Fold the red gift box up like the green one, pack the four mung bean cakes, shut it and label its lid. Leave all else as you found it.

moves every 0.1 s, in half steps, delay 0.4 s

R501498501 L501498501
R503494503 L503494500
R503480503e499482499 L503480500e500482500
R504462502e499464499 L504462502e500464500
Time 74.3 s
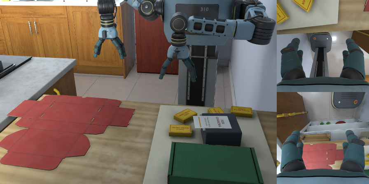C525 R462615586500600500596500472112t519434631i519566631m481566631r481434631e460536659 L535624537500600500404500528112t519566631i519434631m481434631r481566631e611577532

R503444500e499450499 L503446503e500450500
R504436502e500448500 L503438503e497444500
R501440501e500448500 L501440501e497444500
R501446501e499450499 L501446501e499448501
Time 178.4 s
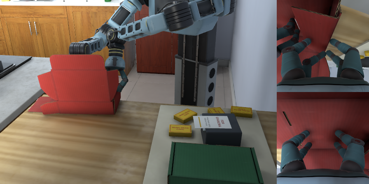C525 R435650536498598480600500490063t519459631i519539631m481540631r481460631e457601621 L469634534492586449599511503047t519526630i519462631m481501625r481518630e533560523

Ri500503501e504504502 L527492499505454537500i500511500m500494500e525502479
L530494499505454537500t500499500
Ri500504501 L534496501503454538500i500512500m500498500e522504482
L537498501503454538500t500498500i500501500m500503500r500498500e524504482
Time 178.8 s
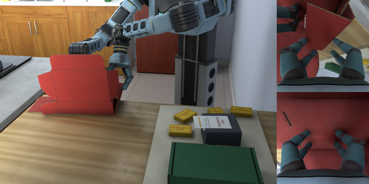C525 R435650536498598480600500490063t519460631i519539631m481540631r481460631e457601621 L473631534488586450591530529065t519533631i519452631m481473631r481530631e538560519

Rt500502501 L541500502505454537500t500494499i500504500m500508499r500492499e522504485
L548502504504458533500t500492498i500507499m500511498r500489498e527512482
L554502507504466527500t500501500i500507500m500497500r500502500e526512484
L558496508502474520500r500506501
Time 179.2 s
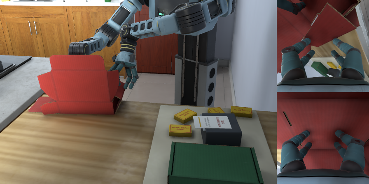C525 R435650536498598480600500490063t519460631i519539631m481540631r481460631e457601620 L478630534483584448573546550055t519532631i519462631m481469631r481531631e542560515

L562492510503480514500
Ri500505501 L555482508505478514500
Ri500505500 L539470507509472521500
L520454503516460529500
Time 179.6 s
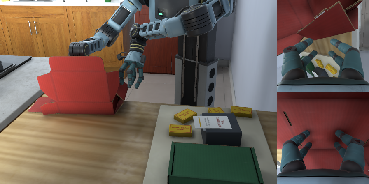C525 R435650536498598480600500490063t519460631i519539631m481540631r481460631e457601620 L487630535478581445545558568044t519528630i519468631m481475630r481526630e547562511

L507444502519452534500
L496438498523446539500
L489440497525444540500e519500493
L480444491523444542500e516500493
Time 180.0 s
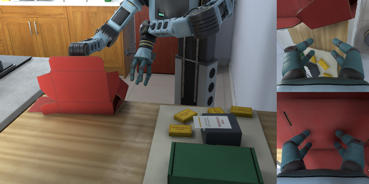C525 R435650536498598480600500490063t519460631i519539631m481540631r481460631e457602620 L496627536477580445530560574046t519531631i519469631m481469631r481531631e553563508

L472452485523444542500e509500497
Ri500505501 L462460478523444542500
Ri500506501 L455464471523444542500
L453466468523444542500
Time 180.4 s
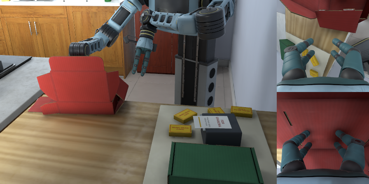C525 R435650536498598480600500490063t519460631i519540631m481540631r481460631e457601620 L495615536475582449486549586046t519531631i519469631m481469631r481531631e558563506

L450468468523444542500e496546510
Rt499501500 L448468469523446544500e492600527
L450470468523446544500e486634546
L465480472518456533500e485612548
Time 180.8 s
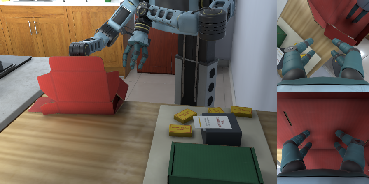C525 R435650536498598480600500490063t519460631i519540631m481540631r481460631e457601620 L488607532471583452446528580046t519531631i519469631m481469631r481531631e559564506

L482490481509472519500e489564532
hold
Ri500506500
hold
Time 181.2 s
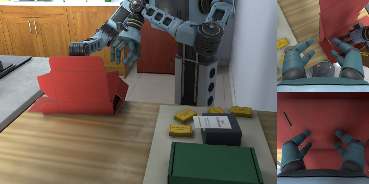C525 R435650537498598480600500490063t518460631i519540631m481540631r481460631e457601620 L479602527466582454419499559046t519531631i519469631m481469631r481531631e558578509

Rt501500500
hold
hold
Ri500507501 L503500500
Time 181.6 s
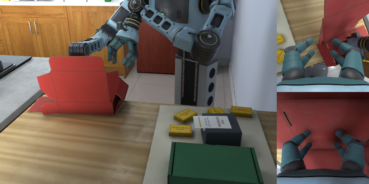C525 R434650537498598480600500490063t518460631i519540631m481540631r481460631e457601620 L478601525465581453414493551046t519531631i519469631m481469631r481531631e556586513

hold
hold
hold
L499510484501514501500t500493500i500507500m500507500r500493500
Rt500500501 L499522470506528503500t500498500i500504500m500503500r500496500
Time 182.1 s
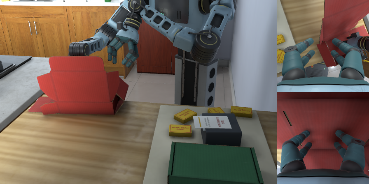C525 R435650536498598480600500491063t519460631i519540631m481540631r481460631e457601620 L478601525465581453415493552046t519531631i519469631m481469631r481531631e556586513

L498528463506530503500t500490498i500515497m500515497r500485497
L496530467504524504500t500495500i500505500m500505500r500495500
L492528477i500504500r500496500
Ri500508500 L488526484t500497501i500501501m500501501r500499501
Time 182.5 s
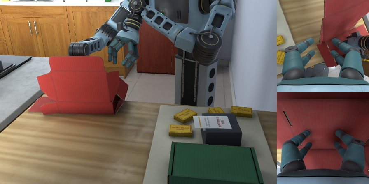C525 R434650536499598480600500491063t519460631i519540631m481540631r481460631e457601620 L478602524463581455417493555041t519528631i519471631m481471631r481529631e558586513

L486524488t500494499i500509498m500509498r500491498
L486526488t500486495i500522492m500522492r500479492
Ri500508500 L487526490t500497499i500504499m500504499r500496499
L489524488t500504501i500494502m500494502r500506502
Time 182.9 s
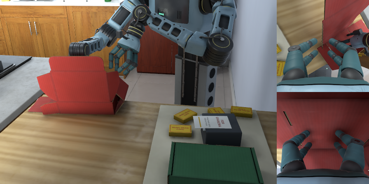C525 R435650536498598480600500491063t519460631i519539631m481540631r481460631e457601620 L477607518456581462425490566028t519523631i519478631m481478630r481522630e566588511

L492516494t500507503i500487504
Li500492503
Ri500509500
L500500500m500499501
